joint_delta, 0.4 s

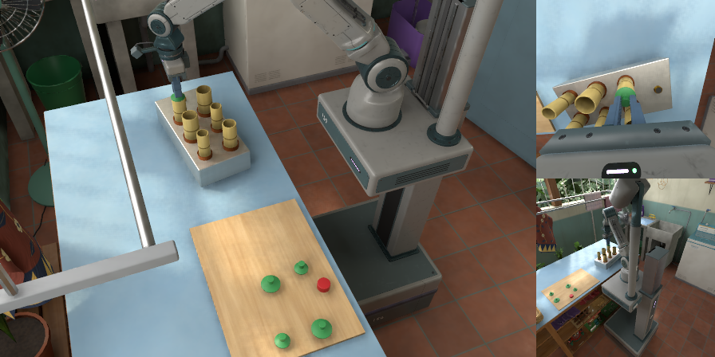R joints 11 39 -22 92 17 53 -39, 557 -241 986, -1 1 -100, 0 -100 -1, 14. Torso joints 567. Base. Camera 712 947 1896, -23 -63 -74, -94 34 0

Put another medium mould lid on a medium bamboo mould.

R501503501501501496499514 B500500500
